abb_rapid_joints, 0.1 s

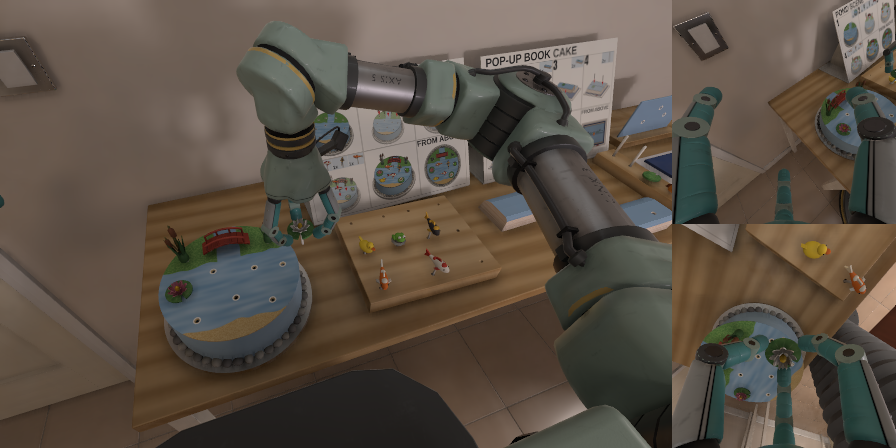R joints 90 26 -77 108 -132 128 37, 454 -87 172, 1 0 -100, -100 1 -1, 39, tips 0 -28 146, 23 13 146, -24 14 146. L joints 41 85 -19 135 -113 57 -64, 464 295 309, 76 -46 -46, -36 -89 28, 142, tips 0 82 147, 71 -41 147, -71 -41 147. Torso joints 375. Base. Head -19 46. Camera 101 -24 550, 65 -22 -72, -32 -95 0
T_ROB_R: MoveAbsJ [90.5,26.3,-77.0,107.9,-132.1,128.1,36.6], vmax, fine, tool0;
T_ROB_R: g_MoveTo 39.2;
T_ROB_R: Set_thumb [0.0,-28.5,146.2];
T_ROB_R: Set_index [23.2,13.4,146.4];
T_ROB_R: Set_middle [-23.8,13.9,146.3];
T_ROB_L: MoveAbsJ [40.8,85.4,-18.8,134.7,-113.3,57.0,-63.8], vmax, fine, tool0;
T_ROB_L: g_MoveTo 142.1;
T_ROB_L: Set_thumb [0.0,82.0,146.6];
T_ROB_L: Set_index [71.1,-41.0,146.5];
T_ROB_L: Set_middle [-71.1,-41.0,146.5];
Set_torso [374.9];
Set_base [0.0,0.0,0.0];
Set_head [-18.7,46.1];

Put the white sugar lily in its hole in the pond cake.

T_ROB_R: MoveAbsJ [88.9,19.9,-75.6,112.2,-132.9,129.7,46.1], vmax, fine, tool0;
T_ROB_R: g_MoveTo 24.3;
T_ROB_R: Set_thumb [0.0,-27.4,146.4];
T_ROB_R: Set_index [20.8,11.8,145.6];
T_ROB_R: Set_middle [-22.0,12.2,145.7];
T_ROB_L: MoveAbsJ [40.8,85.3,-18.8,134.7,-113.4,57.1,-63.8], vmax, fine, tool0;
Set_base [0.0,0.1,0.0];
